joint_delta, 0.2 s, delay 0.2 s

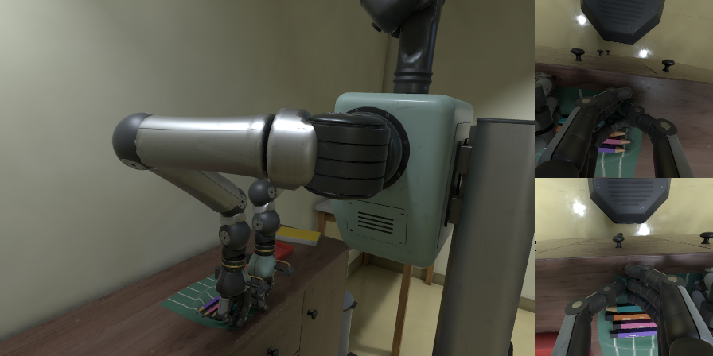R joints 82 20 -113 108 -66 -15 83, 396 -59 815, -1 2 -100, -6 100 2, 0, tips 0 -6 139, 23 11 144, 0 11 144, -23 11 144. L joints 91 16 -125 111 -57 -11 95, 398 66 819, 1 -1 -100, -6 100 -1, 0, tips 0 4 142, 23 1 143, 0 -12 147, -23 2 142. Torso joints 782. Base. Camera -110 682 1359, 55 -81 -21, -82 -57 5

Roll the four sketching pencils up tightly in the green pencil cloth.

R497493500491499501500501t500504499i500495500m500495500r500495500 L499499499497500501499500t500488494i500500500m500514495r500500500 B500500500
